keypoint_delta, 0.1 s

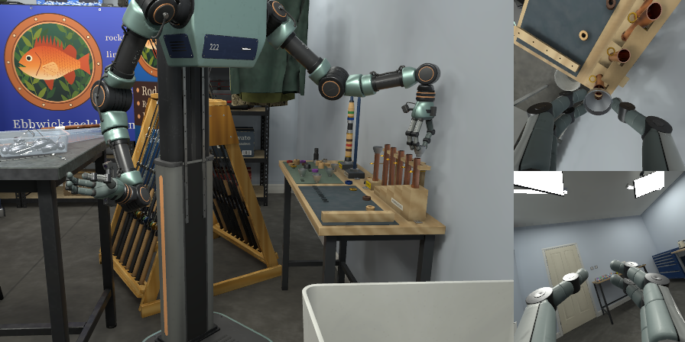R -438 270 1069, -35 -45 -82, -93 27 24, 31, tips 0 -25 145, 12 23 147, -12 23 147. L 554 239 1474, -1 100 0, 83 0 56, 32, tips 0 24 145, 12 -25 147, -12 -24 146. Base. Camera 496, 0 22 97, 100 -1 0

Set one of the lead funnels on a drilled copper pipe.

R500500500504499499496501501i500500500m500500500 L497506504488500491512501507t500489496i500509497m500508498
